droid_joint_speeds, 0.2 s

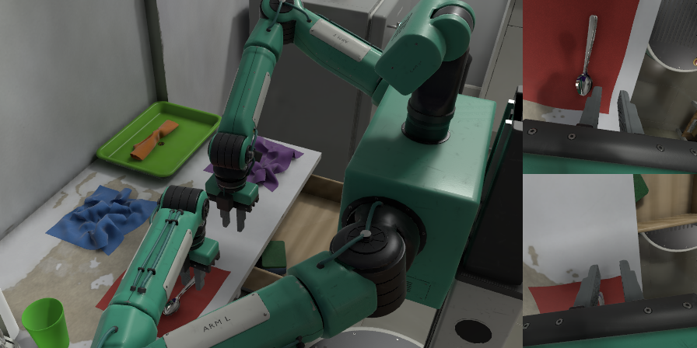R joints 108 13 -115 116 -82 64 8, 423 13 844, -1 -1 -100, -100 1 1, 27. L joints 79 53 -86 131 82 -91 -12, 424 201 844, 0 0 -100, -100 0 0, 22. Torso joints 538. Base. Camera 13 796 1692, 31 -72 -62, -91 -40 1

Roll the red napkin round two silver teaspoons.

[-0.17, -0.40, 0.05, -0.31, -0.04, -0.01, 0.14, 0.76, -0.13, 0.40, -0.03, 0.00, -0.13, 0.14, -0.39, 0.80, 0.000, 0.000, 0.000, 0.00]
